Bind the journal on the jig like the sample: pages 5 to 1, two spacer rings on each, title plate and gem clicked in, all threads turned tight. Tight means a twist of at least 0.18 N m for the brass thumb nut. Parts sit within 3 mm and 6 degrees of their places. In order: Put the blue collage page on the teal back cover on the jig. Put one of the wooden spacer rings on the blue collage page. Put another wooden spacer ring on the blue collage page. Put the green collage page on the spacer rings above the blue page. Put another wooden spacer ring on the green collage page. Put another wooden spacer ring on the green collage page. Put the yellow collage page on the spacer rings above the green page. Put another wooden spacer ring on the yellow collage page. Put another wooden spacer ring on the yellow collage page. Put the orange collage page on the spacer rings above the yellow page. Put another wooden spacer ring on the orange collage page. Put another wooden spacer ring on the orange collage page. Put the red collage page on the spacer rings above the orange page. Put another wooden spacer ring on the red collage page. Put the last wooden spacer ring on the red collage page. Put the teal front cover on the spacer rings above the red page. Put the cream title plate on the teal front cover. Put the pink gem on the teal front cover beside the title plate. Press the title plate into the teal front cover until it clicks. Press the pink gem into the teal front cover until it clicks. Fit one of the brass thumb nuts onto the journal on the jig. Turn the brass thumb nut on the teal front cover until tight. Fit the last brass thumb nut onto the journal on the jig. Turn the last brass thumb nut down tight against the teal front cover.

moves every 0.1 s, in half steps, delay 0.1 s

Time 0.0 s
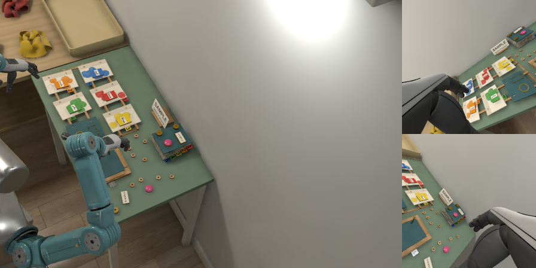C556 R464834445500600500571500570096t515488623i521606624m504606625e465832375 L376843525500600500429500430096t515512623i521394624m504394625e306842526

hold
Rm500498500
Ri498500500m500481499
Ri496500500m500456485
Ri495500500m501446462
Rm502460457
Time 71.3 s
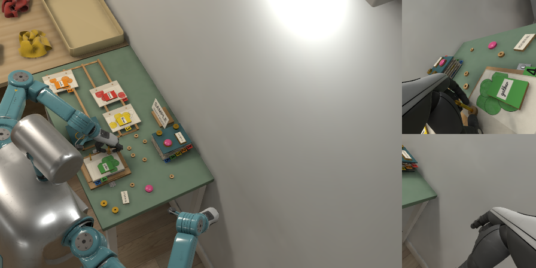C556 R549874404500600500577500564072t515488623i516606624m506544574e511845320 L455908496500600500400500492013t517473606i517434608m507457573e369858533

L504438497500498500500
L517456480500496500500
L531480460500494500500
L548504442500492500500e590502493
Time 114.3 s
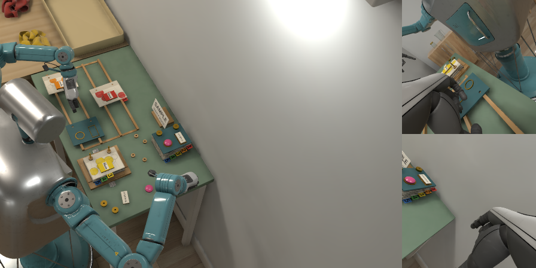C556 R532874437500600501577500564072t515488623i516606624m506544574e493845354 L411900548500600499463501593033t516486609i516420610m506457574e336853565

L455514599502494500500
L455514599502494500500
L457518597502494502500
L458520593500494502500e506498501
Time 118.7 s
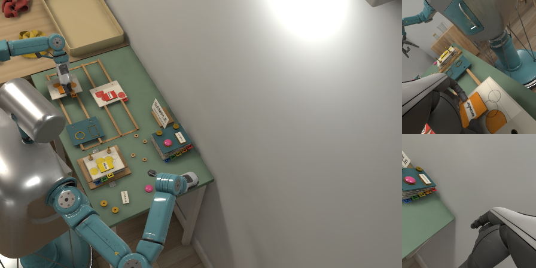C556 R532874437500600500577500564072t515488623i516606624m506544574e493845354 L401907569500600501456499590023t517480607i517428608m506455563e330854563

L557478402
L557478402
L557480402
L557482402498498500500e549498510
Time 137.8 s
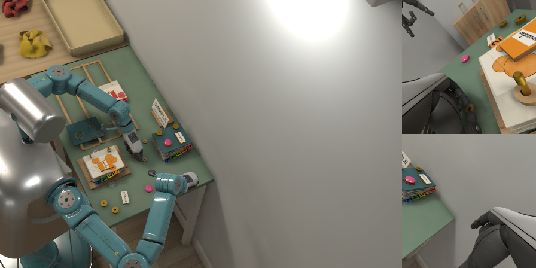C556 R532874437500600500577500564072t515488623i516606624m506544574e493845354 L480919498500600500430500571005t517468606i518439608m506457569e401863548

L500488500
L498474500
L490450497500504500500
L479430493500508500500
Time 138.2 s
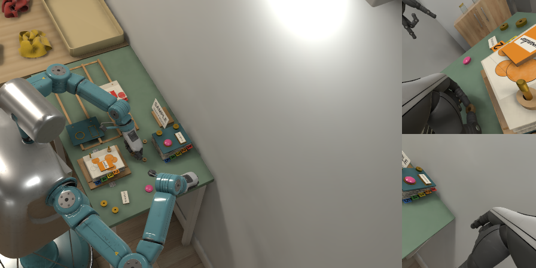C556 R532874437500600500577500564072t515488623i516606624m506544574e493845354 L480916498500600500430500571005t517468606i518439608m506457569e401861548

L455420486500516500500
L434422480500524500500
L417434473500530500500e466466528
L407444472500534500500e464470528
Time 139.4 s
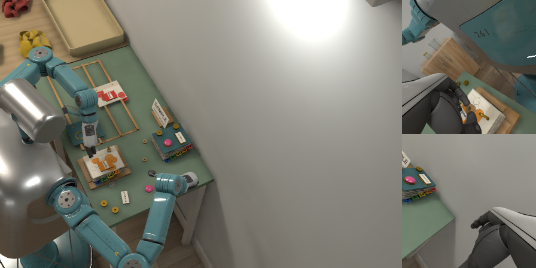C556 R532874437500600500577500564072t515488623i516606624m506544574e493845354 L439893486500600501474499597005t517468606i518439608m506457569e386851560

hold
hold
L500508500
L500516500
L500520500
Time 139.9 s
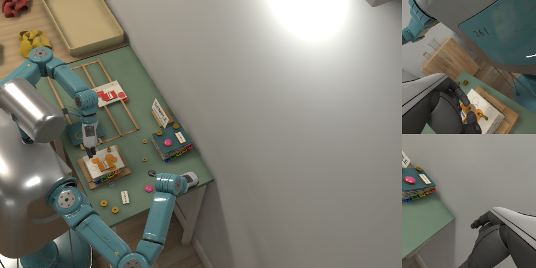C556 R532874437500600500577500564072t515488623i516606624m506544574e493845354 L439894485500600501474500597005t517468606i518439608m506457569e386852560

L502520500
L502518500
L500514500
L500510500
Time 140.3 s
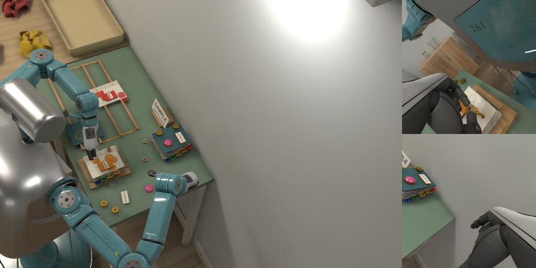C556 R532874437500600500577500564072t515488623i516606624m506544574e493845354 L439898485500600500474500597005t517468606i518439608m506457569e385854560

L500510500
hold
hold
hold
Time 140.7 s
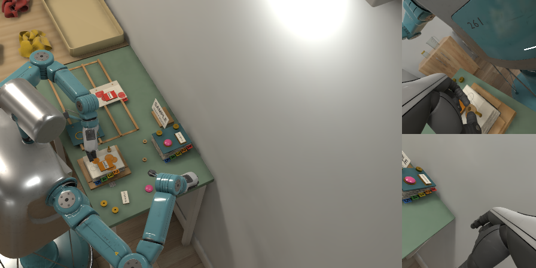C556 R532874437500600500577500564072t515488623i516606624m506544574e493845354 L439900485500600501474500597005t517468606i518439608m506457569e385855560

L500518500
L500536500
L500538500
L500526500t500500501
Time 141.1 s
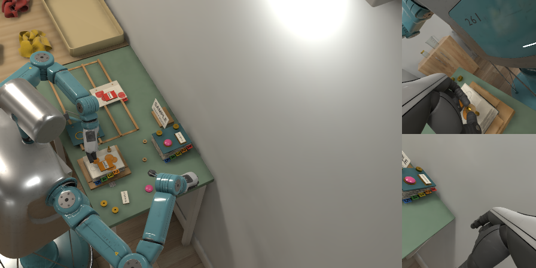C556 R532874437500600500577500564072t515488623i516606624m506544574e493845354 L439903485500600500474500597005t517468606i518439608m506457569e385858559

L500512500t500500501i500501500
Lt500501500i500499500
Lt500501499i500498500
Lt500502499i500498500
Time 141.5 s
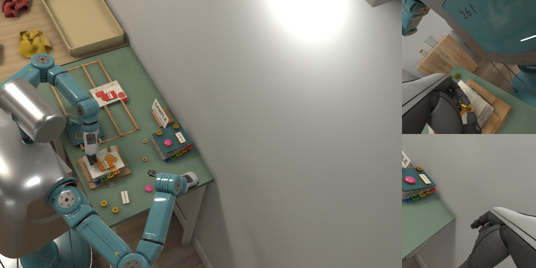C556 R532874437500600500577500564072t515488623i516606624m506544574e493845354 L439907485500600501474500597006t517468607i518439608m506457569e385860559

Lt500503500i500497500
Lt500503500i499496500m500500501
Lm500500503
Lm500500504
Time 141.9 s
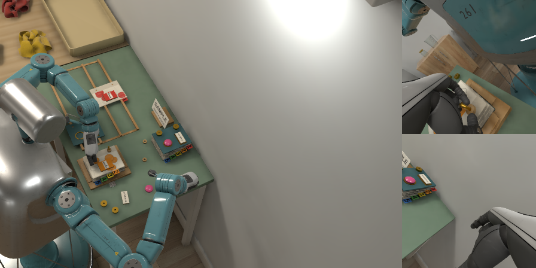C556 R532874437500600500577500564072t515488623i516606624m506544574e493845354 L439907485500600501474500597011t517471606i518435608m506457570e385860559

hold
hold
hold
L500496500
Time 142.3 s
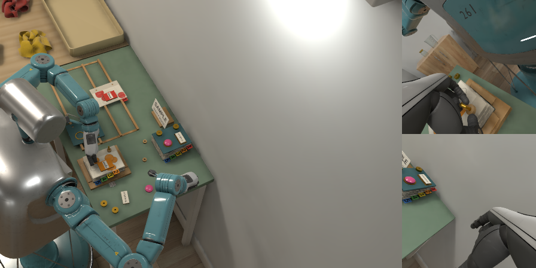C556 R532874437500600500577500564072t515488623i516606624m506544574e493845354 L439907485500600501474500597012t517472606i517433608m506457573e385860559

L500474500
L500450502t500503501i500497500
L502448512t499509501i499492500
L504464529500498500500t498513503i498488502m500500501e485476510
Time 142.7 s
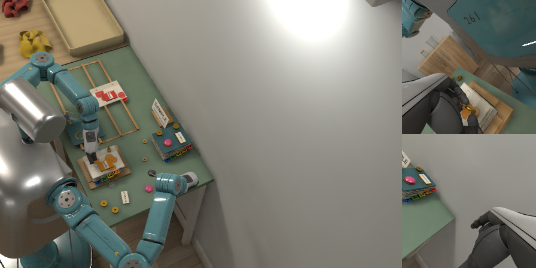C556 R532874437500600500577500564072t515488623i516606624m506544574e493845354 L439902485500600501474500597013t517473606i517433608m506457573e385857560

L507482559500494500500e466486516
L509494588500492500500e453496518
L511502602498490502500i500498500e449502518
L515506607500490502500
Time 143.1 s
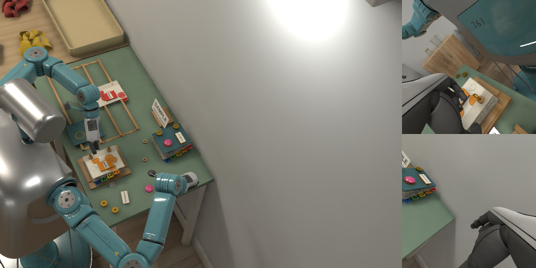C556 R532874437500600500577500564072t515488623i516606624m506544574e493845354 L440897497500600500471500596032t515486609i515421610m506457574e379854562

L514508609500490500500
L512508608500490500500
L512510608502490500500
L514512609502490500500
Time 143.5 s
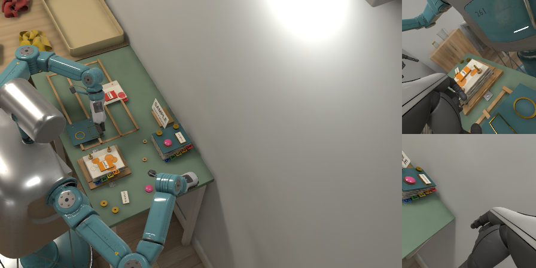C556 R532874437500600500577500564072t515488623i516606624m506544574e493845354 L443898520500600499464501593032t515486609i516420610m506457574e370855565

L514514609502490500500e492498501
L513514606502490500500e500496500
L513516606502490500500e508496499
L515518607500490500500
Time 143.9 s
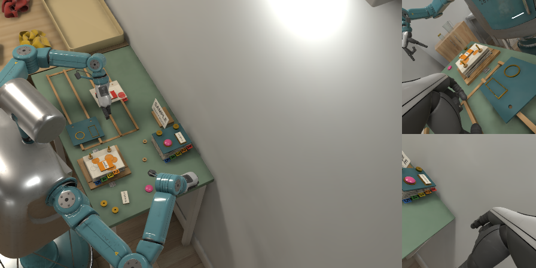C556 R532874437500600500577500564072t515488623i516606624m506544574e493845354 L446901542500600500457500590032t515486609i516420610m506457574e368855565

L515520607502490500500
L513522600502490498500
L509524584502492498500
L508524562502494500500
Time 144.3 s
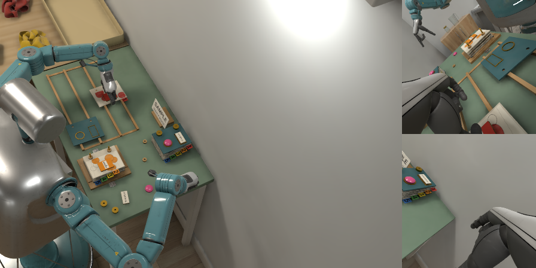C556 R532874437500600500577500564072t515488623i516606624m506544574e493845354 L449905564500600499451501587033t515486609i516420610m506457574e374856564

L506516533
L502506512502498500500
hold
hold
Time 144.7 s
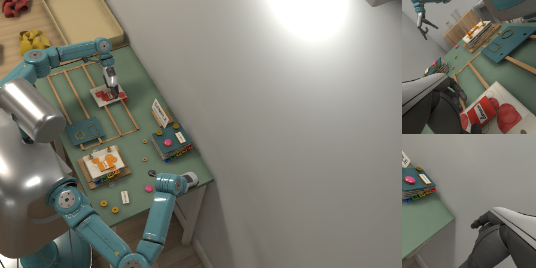C556 R532874437500600500577500564072t515488623i516606624m506544574e493845354 L450908573500600500448500586033t515486609i516420610m506457574e379857562

hold
L496512498
L493522495
L495528495
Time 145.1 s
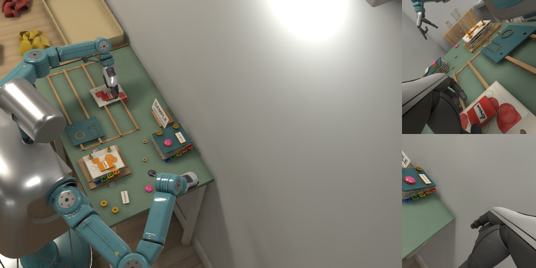C556 R532874437500600500577500564072t515488623i516606624m506544574e493845354 L449909573500600500448500586033t515486609i516420610m506457574e379858562

L496526498
L498524500
L500518500
L500510500
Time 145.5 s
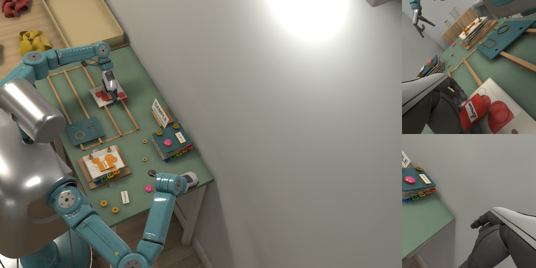C556 R532874437500600500577500564072t515488623i516606624m506544574e493845354 L448914572500600500448500586033t515486609i516420610m506457574e377861562

L500508500
hold
Lt500497498i500503498
Lt501495498i501505498
hold
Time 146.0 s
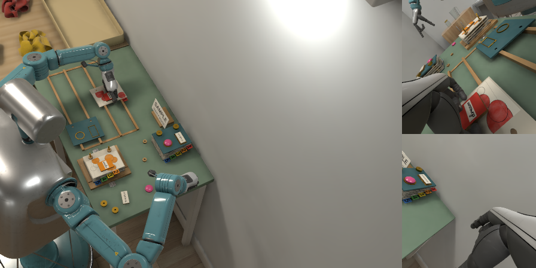C556 R531874437500600500577500564072t515488623i516606624m506544574e493845354 L449915572500600500448500586032t515485608i516421609m506457574e378861562

Lt501496499i501505500
Lt501495500i501505501
hold
Lt500499500i500501500
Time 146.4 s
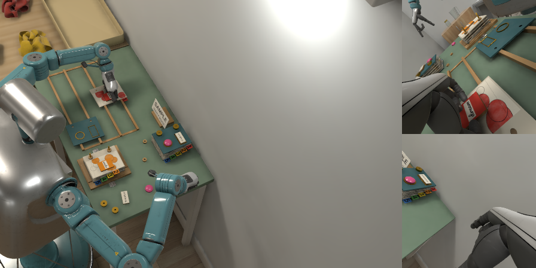C556 R532874437500600500577500564072t515488623i516606624m506544574e493845354 L449915572500600500448500586024t516480607i517427608m506457574e378861562

Lt500495498i500505498m500500497
Lt500490497i501510496
Lt501489497i502511496m500500497
Lt501489497i502512496m500500497
Lt501488497m500500497
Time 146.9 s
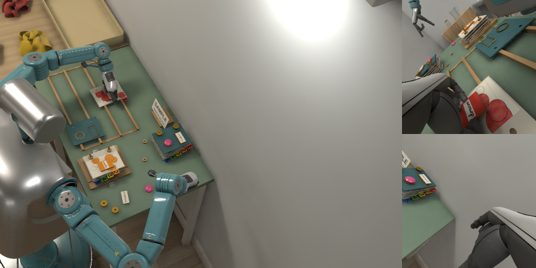C556 R532874437500600500577500564072t515488623i516606624m506544574e493845354 L449915572500600500448500586023t516480606i517427607m506457571e378861562

Lm500500497
Lm500500497
hold
Lm500500497
L500498500
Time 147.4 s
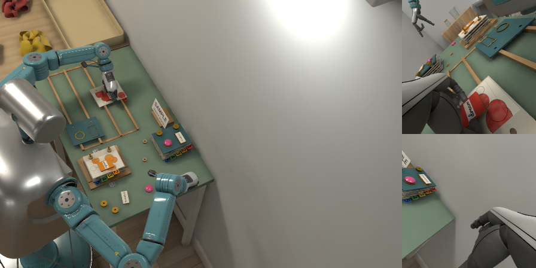C556 R532874437500600500577500564072t515488623i516606624m506544574e493845354 L449915572500600500448500586023t516480606i517427607m506457567e378861562

L500490500
L500476500m500499498
L500460500e497476506
L500444500e497468506
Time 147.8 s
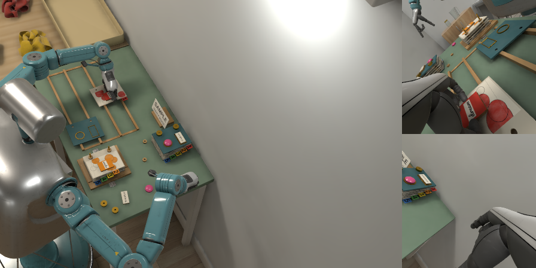C556 R532874438500600500577500564072t515488623i516606624m506544574e493845354 L449913572500600500448500586023t516480607i517427607m506456564e377860562

L500428500e497464506
L500426500e497466506
L500436500
L500458500
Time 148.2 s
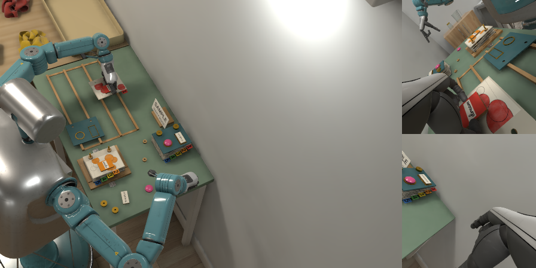C556 R532874437500600500577500564072t515488623i516606624m506544574e493845354 L448900572500600500448500586023t516480607i517428607m506456563e376853563

L500480500
hold
hold
hold
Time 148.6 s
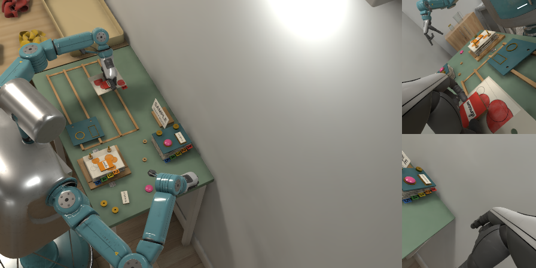C556 R532874438500600500577500564072t515488623i516606624m506544574e493845354 L449894572500600500448500586023t516480607i517428607m506456563e377851564

hold
L500500500 B499496500
B496487500
B493474500
B489461500
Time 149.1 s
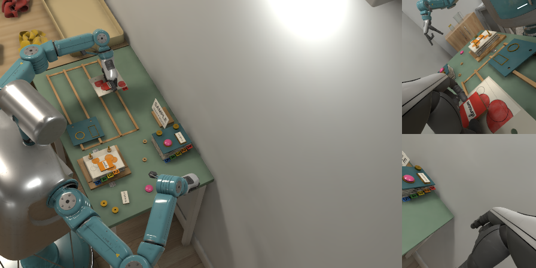C556 R533874435500600500577500564072t515488623i516606624m506544574e494845352 L450895569500600500448500586023t516480607i517428607m506456563e378851561

B486451500
B485444500
B484442500
B484444500
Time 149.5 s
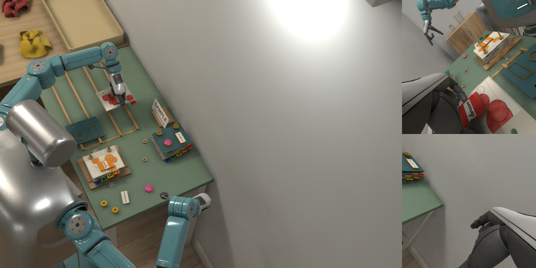C556 R545874414500600500577500564072t515488623i516606624m506544574e504845333 L461894549500600500448500586023t516480607i517428607m506456563e388851543

B486449500
B488457500
B491468500
B495481500
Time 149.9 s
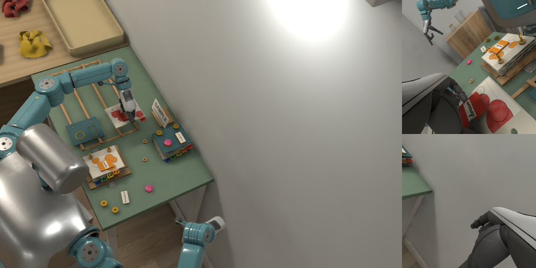C556 R556875394500600501577500564072t515488623i516606624m506544574e516845313 L472894529500600500448500586023t516480607i517428607m506456563e399851522

hold
hold
hold
hold
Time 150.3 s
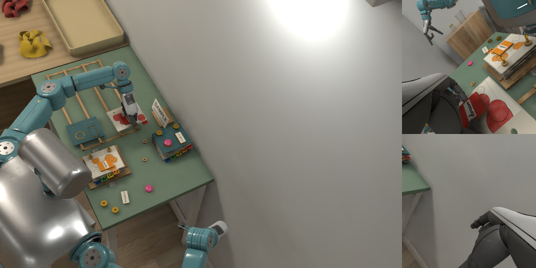C556 R557874392500600500577500564072t515488623i516606624m506544574e518845308 L474894527500600500448500586023t516480607i517428607m506456563e402851518

hold
hold
L491498475
L483494445
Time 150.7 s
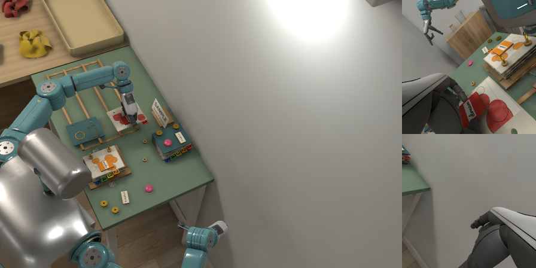C556 R557874392500600500577500564072t515488623i516606624m506544574e518845308 L474894527500600500448500586023t516480607i517428607m506456563e402851518

L476492422500502500500
L473492410
L472492406498502502500e453500508
L470492405498502502500e461496505
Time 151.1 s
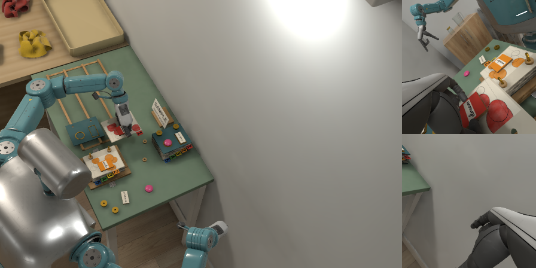C556 R557874392500600500577500564072t515488623i516606624m506544574e518845308 L469893510500600501449499586023t516480607i517428607m506456563e391852521

L470494403498502502500e467496504
L470496403498502502500e473500503
L470498403498504502500e482500502
L471500408e488500500
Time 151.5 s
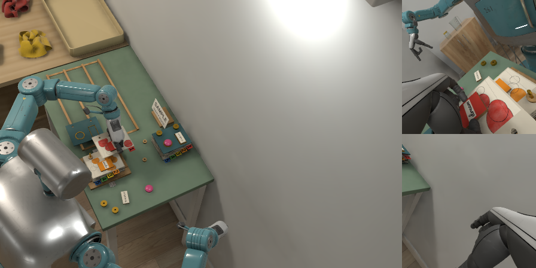C556 R557874392500600500577500564072t515488623i516606624m506544574e518845308 L462892490499600500450499587023t516480607i517428607m506456563e384851522

L474506416e494502499
L479512431498502502500e498506500
L487518458e500508500
L496520483
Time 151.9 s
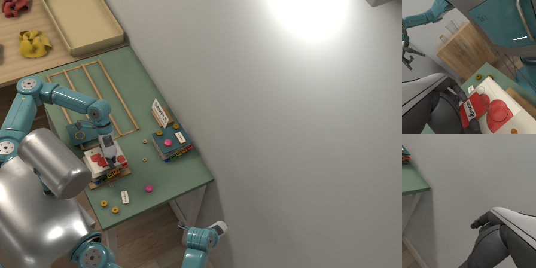C556 R557874392500600500577500564072t515488623i516606624m506544574e518845308 L457893474498600500452499588023t516480607i517428607m506456563e383852522

L500514498498500500500
hold
hold
hold
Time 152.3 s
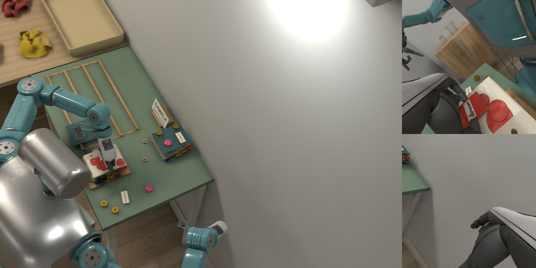C556 R557874392500600500577500564072t515488623i516606624m506544574e518845308 L457896473498600499452500588023t516480607i517428607m506456563e383853521

L500500500
hold
L498500502
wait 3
L497502508
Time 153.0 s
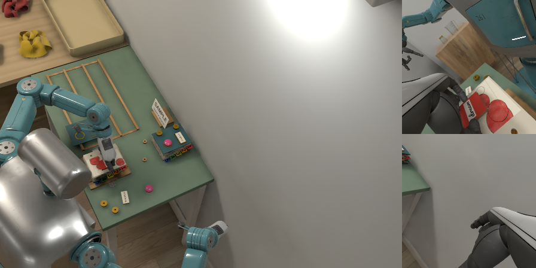C556 R557874392500600500577500564072t515488623i516606624m506544574e518845308 L457896473498600499452500588023t516480607i517428607m506456563e382853522

L492504517502500500500
L489506523
L489506521502500500500
L495506511
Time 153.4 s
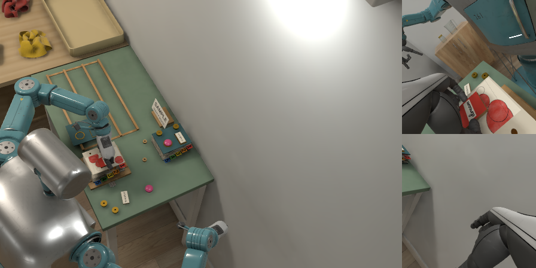C556 R557874392500600500577500564072t515488623i516606624m506544574e518845308 L455897476498600500452499588023t516480607i517428607m506456563e380853522

L498506504
L500506500
L500506500
L500506500t501488496i502511497
